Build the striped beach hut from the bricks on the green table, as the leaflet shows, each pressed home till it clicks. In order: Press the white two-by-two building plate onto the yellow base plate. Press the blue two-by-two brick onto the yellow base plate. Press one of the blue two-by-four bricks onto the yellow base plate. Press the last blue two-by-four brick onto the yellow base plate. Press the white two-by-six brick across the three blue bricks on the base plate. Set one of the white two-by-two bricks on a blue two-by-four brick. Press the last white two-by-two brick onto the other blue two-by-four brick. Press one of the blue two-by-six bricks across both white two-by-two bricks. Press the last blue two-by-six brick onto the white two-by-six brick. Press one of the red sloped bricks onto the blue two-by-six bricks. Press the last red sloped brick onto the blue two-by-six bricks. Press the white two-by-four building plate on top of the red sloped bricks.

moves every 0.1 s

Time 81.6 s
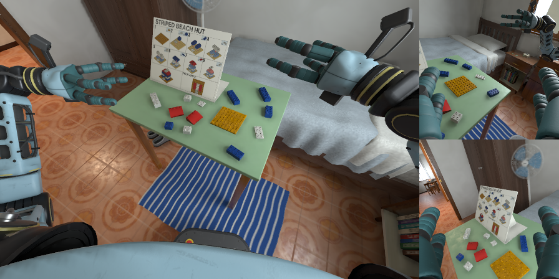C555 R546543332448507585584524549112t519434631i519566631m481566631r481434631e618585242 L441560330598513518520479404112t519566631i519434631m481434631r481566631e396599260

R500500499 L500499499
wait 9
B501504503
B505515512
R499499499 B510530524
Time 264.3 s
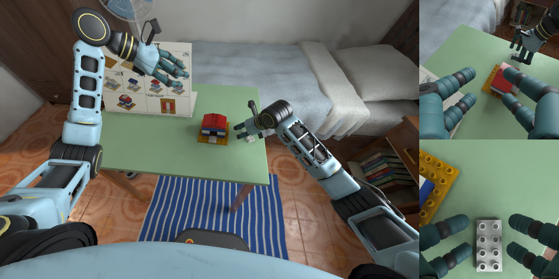C555 R539634352483589543593500537038t519473612i519527611m481527612r481473611e589601265 L476571357572564527536500407031t519524631i519477631m481476631r481524631e417590291

R500507500
R500503499
hold
hold
Rt500504498i500496498m500496498r500504498
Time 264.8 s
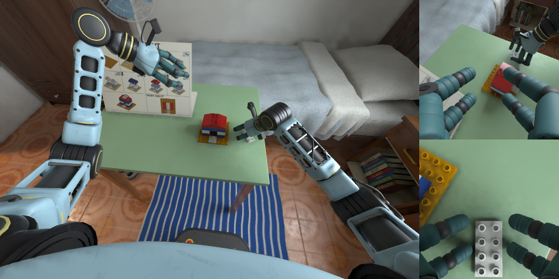C555 R539636352482588544592499538038t519473612i519527611m481527612r481473611e589601265 L476571357572564527536500407031t519524631i519477631m481476631r481524631e417590292

Rt500510498i500490498m500490498r500510498
Rm500490498r500510498
Rt500506499m500491499r500507499
Rt500505499i500494499m500500499r500500499
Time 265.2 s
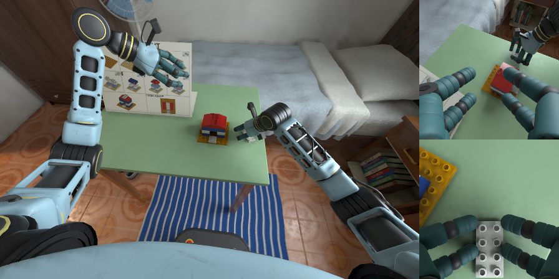C555 R539636352482588544592499538021t519481610i519519610m481520610r481480610e589602264 L476571357572564527536500407031t519524631i519477631m481476631r481524631e417590292

Rt500502498i500498498m500497498r500503498
Rt500502498i500497497m500495496r500505497
Rm500494497
hold
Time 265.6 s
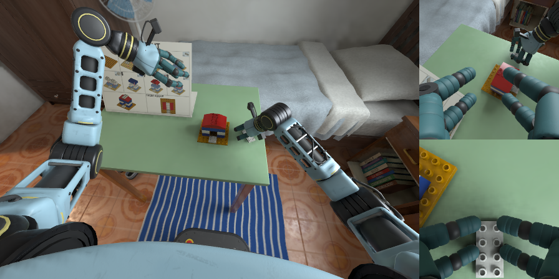C555 R539636352482588544592499538014t519485608i519515607m481519608r481482608e589602264 L476571357572564527536500407031t519524631i519477631m481476631r481524631e417590292

hold
Rt500501500i500498500m500495499r500505499
Rt500502499i500498499m500494498r500505498
Ri500497499r500506497
Rt500502499i500497499m500492497r500507497
Rt500502499i500497499m500492496r500508496
Rm500491496
Rt500502499i500498498m500491495r500509495
Ri500498499m500490495r500510495
R500501499i500498498m500489494
R500498499i500498499r500511494
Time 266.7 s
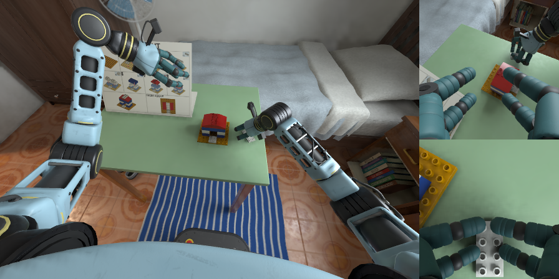C555 R539636352483588544592499538003t519489606i519509604m481518609r481482608e589601265 L476571357572564527536500407031t519524631i519477631m481476631r481524631e417590292

R499493499500501501500t500501499i500498499m500488493
R497482500500502501500t500501500i500499500m500489494
R493470501500503500500t500500501i500501501m500490494r500510494
R486458502500506500500t500499501m500491495r500509495
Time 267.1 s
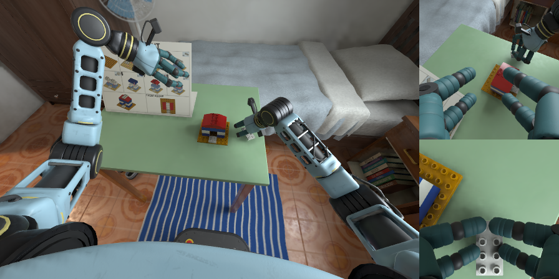C555 R538631352483588544593500536002t519490606i519508604m481518609r481482609e588601266 L476571357572564527535500407031t519524631i519477631m481476631r481524631e417590291

R479451503500509500500t500496503i500506505m500495500r500505500e484486525
R471447504500512500500i500506505m500494500e476483530
R465448505500515499500r500506500
R459455506500517499500t500499501m500493498r500507498
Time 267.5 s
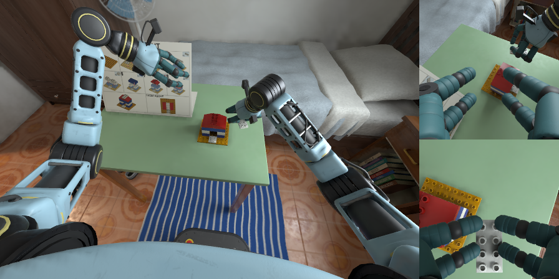C555 R528612354490588546598500522011t519486608i519513609m481518611r481482612e581596275 L476571357572564527536500407031t519524631i519477631m481476631r481524631e417590291

R454465507501519500500m500493497
R452481507501520500500m500492496r500508496
R453495507501520500500m500491495r500509495
R460509506501517500500
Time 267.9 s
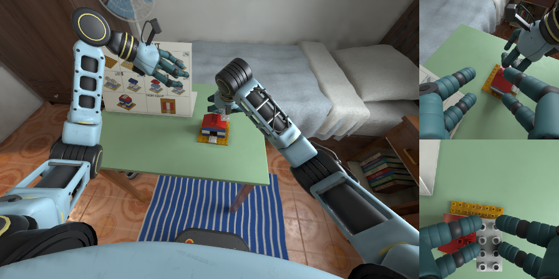C555 R514606357500588547600500501012t519486609i519514609m481518612r481482612e564590283 L476571357572564527536500407031t519524631i519477631m481476631r481524631e417590291

R469517504501514500500m500490494r500510494
R481518502501509500500r500511493
R490514500m500489493r500511492
R497508499m500488493r500512492
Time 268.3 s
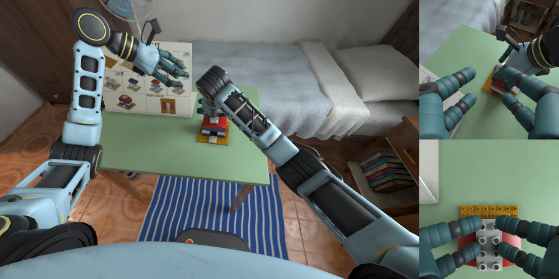C555 R505611358506588547599499488012t519486609i519514609m481518612r481482612e555589284 L476571357572564527536500407031t519524631i519477631m481476631r481524631e417590291

R500504499500500500500m500488492r500512491
Rm500487491r500513490
hold
Rm500486490r500514489
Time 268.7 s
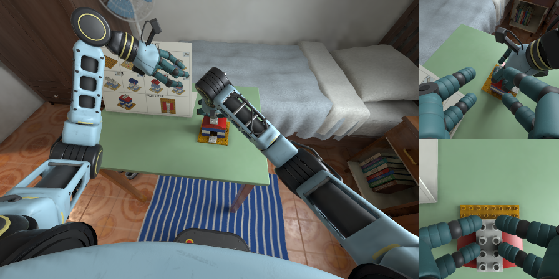C555 R505612358507588547599499488012t519486609i519514609m481518612r481482611e555590284 L476571357572564527536500407031t519524631i519477631m481476631r481524631e417590291

Rm500486489
R501500499498500501500m500485488r500515488
R501500499496501501500e499494503
R501500499494501501500m500484487r500516487
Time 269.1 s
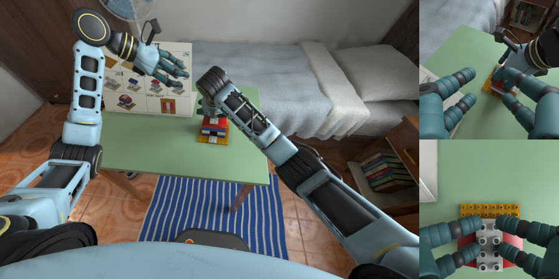C555 R505612358506589544599500487012t519486609i519514609m481518611r481482611e554589284 L476571357572564527536500407031t519524631i519477631m481476631r481524631e417590291

R502499499494501501500
R502499499494501501500m500483486r500517486
R502499499494501501500m500482486
R501500499m500482485r500518485
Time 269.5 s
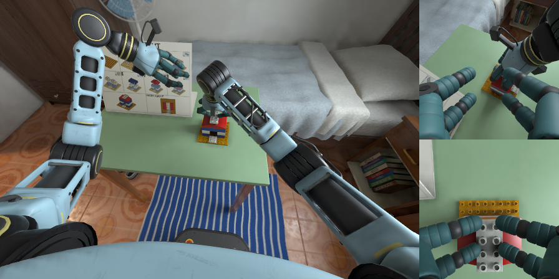C555 R505613358506592538599500486012t519486609i519514609m481518611r481482611e553587285 L476572357572564527536500407031t519524631i519477631m481476631r481524631e417590291

R501502499m500481484
R501502499r500519484
R501503498m500480483
R501503498m500480482r500520483
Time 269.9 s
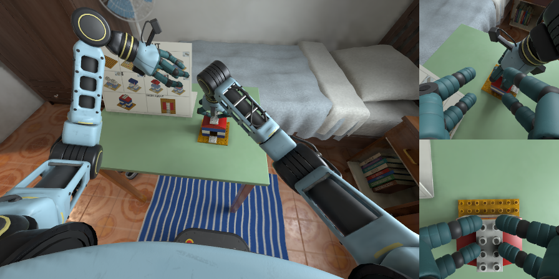C555 R505614358506593536599499486012t519486609i519514609m481518611r481482611e553586285 L476571357572564527536500407031t519524631i519477631m481476631r481524631e417590291

R501503499
Rm500479481r500520482
Rm500479480r500521481
Rm500478480 L501499499
Rm500478479
Rr500522480
R501501499m500477478
R501504499m500477477r500523479
